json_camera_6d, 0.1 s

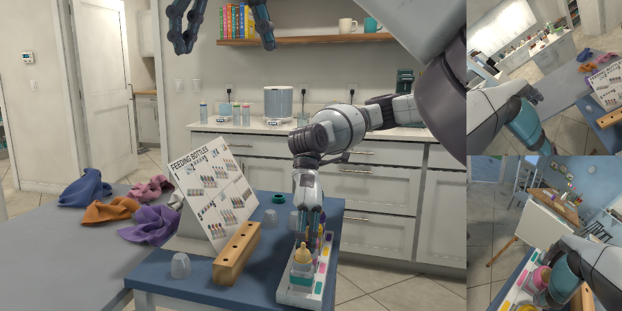R 190 205 898, 2 97 26, -28 25 -93, 63, tips 21 16 153, 29 99 154, 5 100 154. L -13 -182 575, 2 97 25, 96 5 -28, 119, tips 22 14 152, 30 -130 154, 6 -130 154. Base. Camera 535, -2 -97 -25
{"right": {"position": [0.190, 0.205, 0.898], "rotation": [0.960, 0.059, -0.274, -0.280, 0.253, -0.926], "gripper": 0.063, "thumb": [0.021, 0.016, 0.153], "index": [0.029, 0.099, 0.154], "middle": [0.005, 0.100, 0.154]}, "left": {"position": [-0.013, -0.182, 0.575], "rotation": [0.289, -0.245, 0.926, 0.957, 0.054, -0.284], "gripper": 0.119, "thumb": [0.022, 0.014, 0.152], "index": [0.030, -0.130, 0.154], "middle": [0.006, -0.130, 0.154]}, "base": [0.000, 0.000, 0.000]}

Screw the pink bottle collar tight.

{"right": {"position": [0.189, 0.205, 0.898], "rotation": [0.994, -0.046, 0.100, 0.109, 0.250, -0.962], "gripper": 0.063, "thumb": [0.021, 0.016, 0.153], "index": [0.029, 0.099, 0.154], "middle": [0.005, 0.100, 0.154]}, "left": {"position": [-0.013, -0.182, 0.575], "rotation": [0.289, -0.246, 0.925, 0.957, 0.054, -0.285], "gripper": 0.119, "thumb": [0.022, 0.014, 0.152], "index": [0.030, -0.130, 0.154], "middle": [0.006, -0.130, 0.154]}, "base": [0.000, 0.000, 0.000]}
